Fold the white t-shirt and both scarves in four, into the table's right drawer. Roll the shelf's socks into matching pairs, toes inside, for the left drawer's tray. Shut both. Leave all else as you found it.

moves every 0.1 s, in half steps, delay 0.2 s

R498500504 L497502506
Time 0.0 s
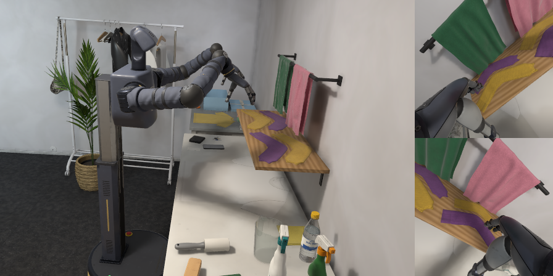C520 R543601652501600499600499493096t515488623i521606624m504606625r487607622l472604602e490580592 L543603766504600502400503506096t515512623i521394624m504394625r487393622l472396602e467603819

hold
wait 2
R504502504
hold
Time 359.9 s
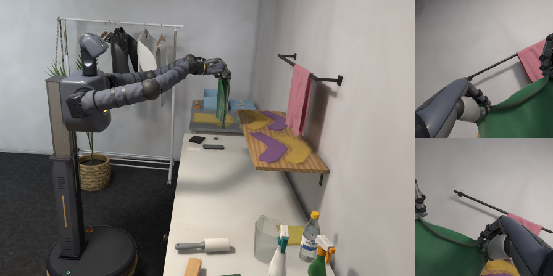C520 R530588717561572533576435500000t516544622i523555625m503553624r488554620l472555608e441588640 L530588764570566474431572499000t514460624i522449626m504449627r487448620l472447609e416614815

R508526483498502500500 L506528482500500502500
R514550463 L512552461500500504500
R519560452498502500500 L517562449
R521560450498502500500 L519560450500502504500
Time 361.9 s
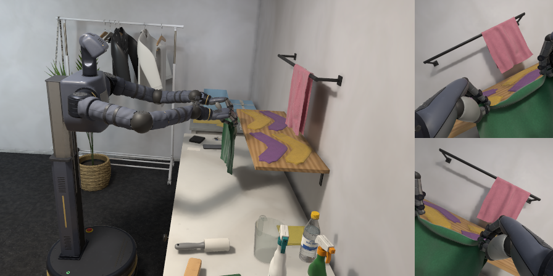C520 R541639670563573526575434500000t516544622i523555625m503553624r488554620l472555608e437617605 L540639716563573474424565500000t514460624i522449626m504449627r487448620l472447609e432639787

R508550461 L508550461
R507546467 L505548468500500502500
R506542476 L504542478
R503538486500500502500e479520470 L501540486
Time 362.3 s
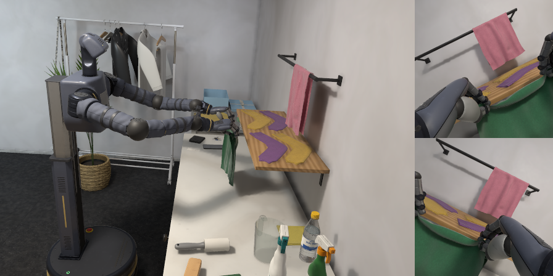C520 R543650661563573526576435500000t516544622i523555625m503553624r488554620l472555608e434624601 L542650707562574474424565500000t514460624i522449626m504449627r487448620l472447609e433645778

R501534494e482516474 L499536494
R496530500e482516474 L496534502
R492530503 L492530503
R488528503 L488528503
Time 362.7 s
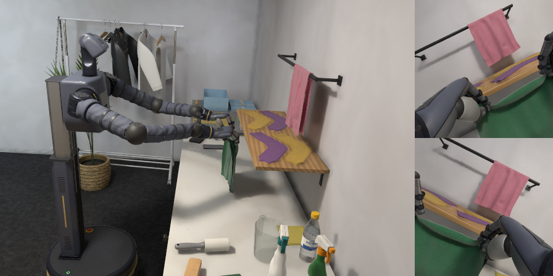C520 R543657658562574526577436500000t516544622i523555625m503553624r488554620l472555608e433627600 L542657705562574474424564500000t514460624i522449626m504449627r487448620l472447609e432649775

R486524503 L486526503e505506474
R484522502 L483524504
R482522504 L482524504
R482522504 L480524504500500502500
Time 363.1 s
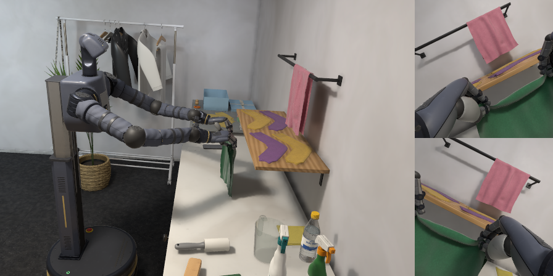C520 R539662658562574526577436500000t516544622i523555625m503553624r488554620l472555608e431631599 L539662705562574474424565500000t514460624i522449626m504449627r487448620l472447609e430652777

R478522504 L478522502
R474520503500500502500 L474522501500500502500
R470520503 L468520503500500504500
R466518503500500502500 L463520504
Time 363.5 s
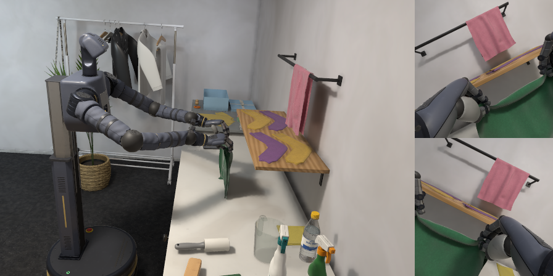C520 R534667659562574526577436500000t516544622i523555625m503553624r488554620l472555608e428634597 L534667704562574474423564500000t514460624i522449626m504449627r487448620l472447609e427655779

R462520502500500504500 L461520504500500502500
R462518502 L460520502
R460518502500500502500e464504456 L460520502500500502500
R458516502500500502500e464502456 L458520502500500504500
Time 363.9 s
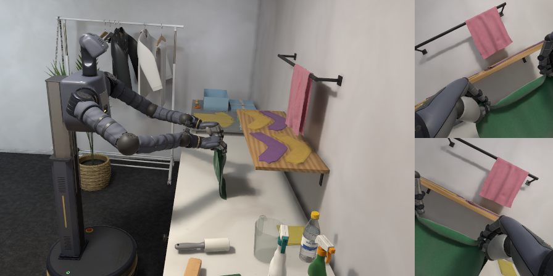C520 R526670659560576526578438500000t516544622i523555625m503553624r488554620l472555608e425637593 L526670705560575475422563500000t514460624i522448626m504449627r487448620l472447609e422660782

R457518504e462502456 L458520502
R457520504500500502500e460508458 L458520502
R460518502500500504500 L460520502500500504500e498512484
R462516502 L460518502e500508484
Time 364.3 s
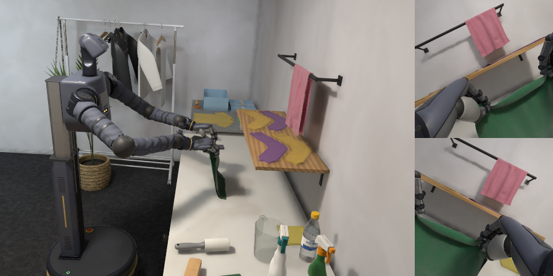C520 R517674659559576526579439500000t516544622i523555625m503553624r488554620l472555608e421638589 L516674705559576475421561500000t514460624i522448626m504449627r487448620l472447609e418663785

R464518502500500504500 L462518502500500504500
R464518502500500504500 L464520502500500504500
R464518502499500506500 L464520502499500506500
R464518502501500506500 L463520504499500506500
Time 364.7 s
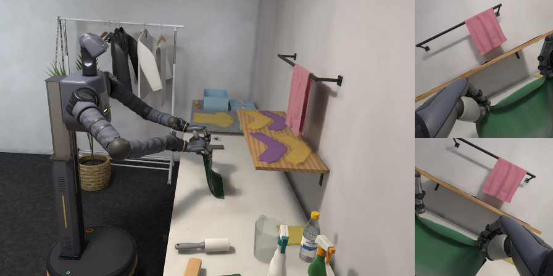C520 R509677658557578526581441500000t516544622i523555625m503553624r488554620l472555608e417639586 L508677704557578475419559500000t514460624i522448626m504449627r487448620l472447609e414665788

R466518503502500504500 L464520502499500506500
R463518504500500504500 L464520502499500506500
R464516502499500506500 L464520502
R464518502499500506500 L463520504500500504500e504512480
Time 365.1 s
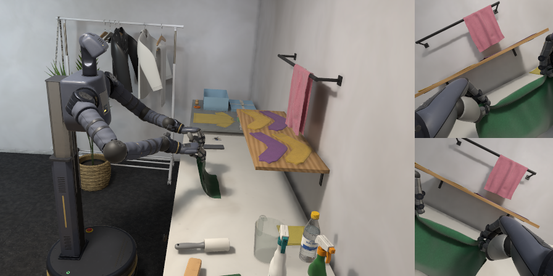C520 R501681659554580526583444500000t516544622i523555625m503553624r488554620l472555608e414641583 L500681704554580474417556500000t514460624i522448626m504449627r487448620l472447609e409667791

R464518502500500504500e465492466 L464520502499500506500
R463518504500500504500 L464518502499500506500
R466516503499500506500 L464518502499500506500
R464518502499500506500 L464520502499500506500
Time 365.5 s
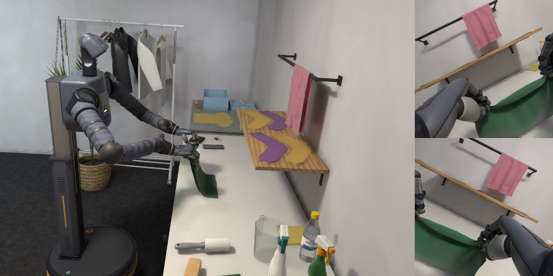C520 R492685658551582526585447500000t516545622i523555625m503553624r488554620l472555608e411641581 L492684704551582474415553500000t514460624i522448626m504449627r487448620l472447609e406669793

R464518502500500504500 L464520502
R463518504500500504500 L462520502500500504500
R464516502499500506500 L463518504499500506500
R466516503 L465518505499500506500e506512475
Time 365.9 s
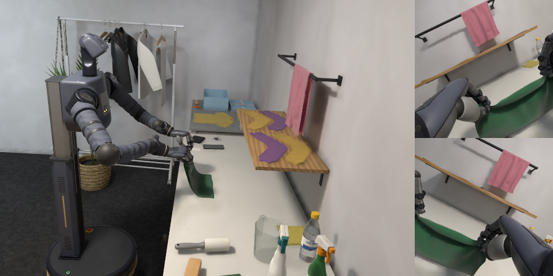C520 R484688658548584526587450501000t516545622i523555625m503553624r488554620l472555608e408643579 L483688704548584474413550500000t514460624i522448626m504449627r487448620l472447609e402671794

R480510504 L480514504
R494506503500500502500 L494508503
hold
hold
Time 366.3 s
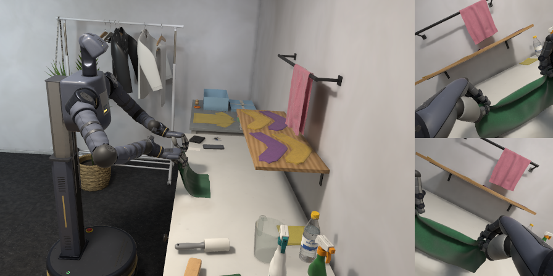C520 R479690658546585525588452501000t516545622i523555625m503553624r488554620l472555608e406644578 L478690705546585474412548500000t514460624i522448626m504449627r487448620l472447609e400671796

hold
R502500504
L500502502
L500502502
hold
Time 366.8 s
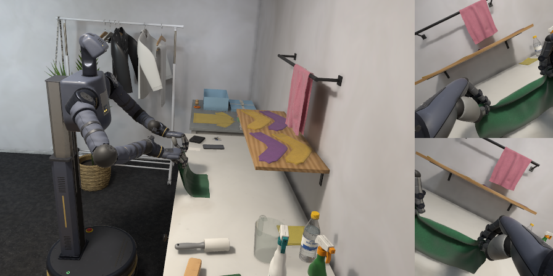C520 R479690658546585525588452501000t516545622i523555625m503553624r488554620l472555608e406643578 L478690704546585474412548500000t514460624i522448626m504449627r487448620l472447609e400671796

hold
R502512504502500502500 L502514504500500504500
R504524504501502506500e482486480 L504526504499500508500
R508530503499502510500 L506532505499500510500
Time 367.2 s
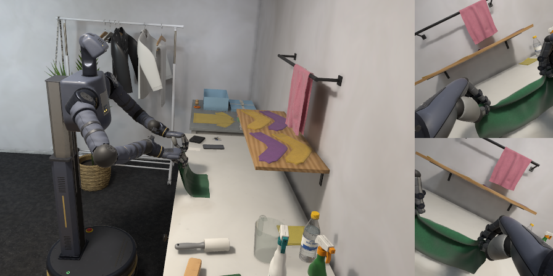C520 R479691658545585526588453501000t516545622i523555625m503553624r488554620l472555608e406644578 L478690704545585474412547500000t514460624i522448626m504449627r487448620l472447609e400671796

R510528503499500510500 L508530505501500510500
R510526505501500510500 L510528503501500510500
R510524503501500510500 L510526503499500510500
R512522503499500510500 L512526503499500510500
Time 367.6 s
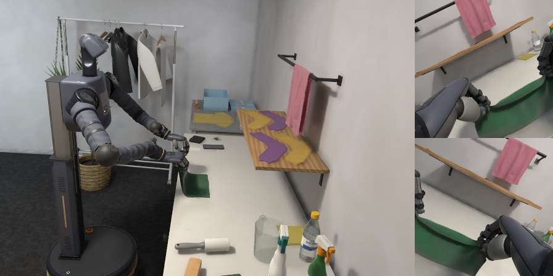C520 R481697658539588526591459500000t516545622i523555626m503553624r488554620l472555608e408644580 L480696704539589475408540500000t514459624i522448626m504449627r487448620l472447609e401672794

R514522503499500510500 L514524503499500510500
R516524504499500510500 L516524504499500510500
R518524504499500510500 L518524504499500510500
R520522502499500510500 L520524504499500510500
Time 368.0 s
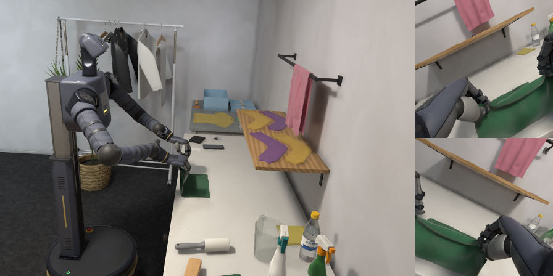C520 R483701658532591526594466500000t516545622i523555626m503553624r488554620l472555608e410643581 L482701704532591474406533500000t514459624i522448626m504449627r487448620l472447609e403672793

R522520504501500510500 L520522504501500510500
R522522504501500510500 L522522504501500510500
R522522504499500510500 L522524504499500510500e536496459
R522522502499502508500 L522526504499500510500
